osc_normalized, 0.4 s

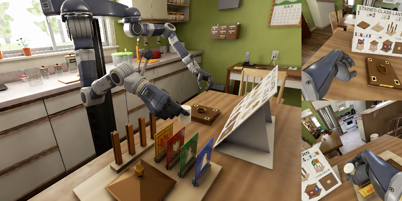R 598 -295 200, 63 52 -58, 64 -77 0, 20, tips 15 22 124, 16 70 125, 6 44 70, -10 40 62, -19 35 60. L 551 244 98, 15 -66 -73, -98 -22 1, 16, tips 15 -31 124, 21 -62 126, 4 -62 125, -12 -63 122, -28 -65 109. Base. Camera 751 -760 439, -47 80 -39, 87 49 -5

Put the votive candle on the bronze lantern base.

[-0.042, 0.572, -0.099, 0.006, 0.001, 0.167, 0.88, 0.000, 0.000, 0.000, 0.000, 0.000, 0.000, 0.000, 0.000, 0.000, 0.000, 0.000, 0.000, 0.000, 0.000, 0.000, 0.000, 0.002, -0.001, 0.000, 0.000, 0.000, 0.67, 0.000, 0.000, 0.000, 0.000, 0.000, 0.000, 0.000, 0.000, 0.000, 0.000, 0.000, 0.000, 0.000, 0.000, 0.000, 0.000, 0.000, 0.000]
